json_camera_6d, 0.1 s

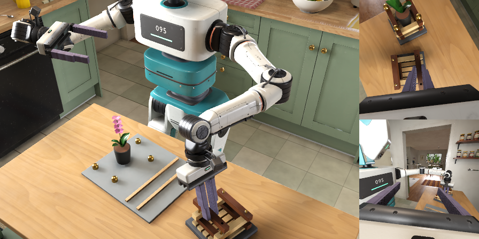R -269 -232 1228, 96 22 -18, -28 69 -67, 128. L 83 253 1054, 18 89 41, -79 38 -48, 17. Base. Camera 952, -1 -79 -61
{"right": {"position": [-0.269, -0.232, 1.228], "rotation": [0.023, -0.689, -0.724, -0.277, 0.692, -0.667], "gripper": 0.128}, "left": {"position": [0.083, 0.253, 1.054], "rotation": [0.587, 0.235, -0.775, -0.789, 0.382, -0.482], "gripper": 0.017}, "base": [0.000, 0.000, 0.000]}

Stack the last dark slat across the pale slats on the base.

{"right": {"position": [-0.269, -0.232, 1.228], "rotation": [0.023, -0.689, -0.724, -0.277, 0.692, -0.667], "gripper": 0.128}, "left": {"position": [0.083, 0.258, 1.057], "rotation": [0.587, 0.234, -0.775, -0.788, 0.381, -0.483], "gripper": 0.000}, "base": [0.000, 0.000, 0.000]}
